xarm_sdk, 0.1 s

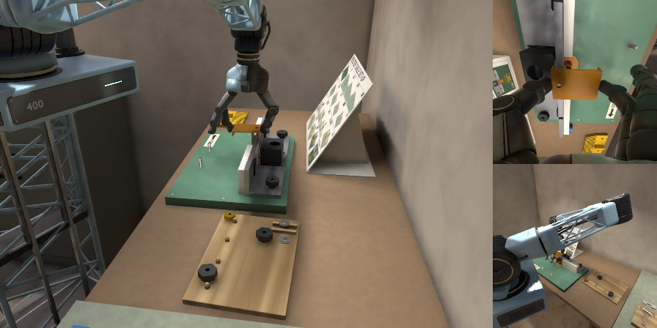R 407 395 135, -2 0 -100, -92 -39 2, 72, tips 0 -47 174, 30 95 176, 0 48 178, -30 95 176. Base. Camera 943 -490 518, -47 77 -44, 86 52 -1
arm.set_servo_cartesian([407.0, 395.2, 134.7, 178.9, 0.6, -67.3])
arm.set_gripper_position(399)
arm.move_thumb(0.0, -46.9, 174.0)
arm.move_index(30.3, 94.8, 176.5)
arm.move_middle(0.0, 47.9, 177.8)
arm.move_ring(-30.3, 94.7, 176.0)
base.move(0.0, 0.0, 0.0)

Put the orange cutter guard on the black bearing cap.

arm.set_servo_cartesian([408.8, 396.6, 130.1, 177.5, 0.9, -66.9])
arm.set_gripper_position(315)
arm.move_thumb(0.0, -36.7, 172.1)
arm.move_index(30.3, 94.7, 176.5)
arm.move_middle(0.0, 32.5, 176.2)
arm.move_ring(-30.3, 94.8, 175.9)
